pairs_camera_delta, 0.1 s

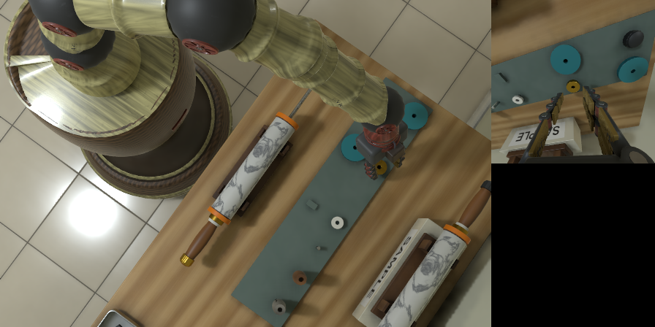R 294 2 1293, 23 35 91, 77 -64 5, 43. Base. Camera 1352, -1 -9 -100

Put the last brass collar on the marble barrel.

position x=+0 y=+1 z=+2 rotation rx=+0.0 ry=-0.1 rz=-0.1
